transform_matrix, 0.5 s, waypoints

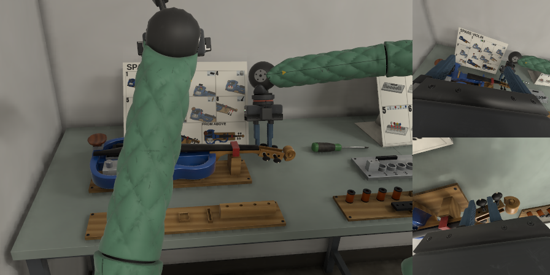R 891 -39 926, -34 14 -93, -39 -92 0, 27. L 806 292 1282, 85 -39 -36, -40 -92 6, 110. Base. Camera 76 621 1503, 77 -43 -47, -48 -88 1
right matrix: 0.857 -0.390 -0.337 0.891 -0.362 -0.921 0.144 -0.039 -0.366 -0.001 -0.931 0.926; gripper: 0.027
left matrix: 0.352 -0.398 0.847 0.806 -0.090 -0.915 -0.392 0.292 0.932 0.062 -0.358 1.282; gripper: 0.110
base: 0.000 0.000 0.000

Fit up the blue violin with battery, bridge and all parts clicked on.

right matrix: 0.868 -0.390 -0.307 0.892 -0.370 -0.921 0.125 -0.040 -0.332 0.005 -0.943 0.938
left matrix: 0.351 -0.398 0.848 0.806 -0.091 -0.915 -0.392 0.291 0.932 0.060 -0.358 1.283
base: 0.000 -0.001 -0.001
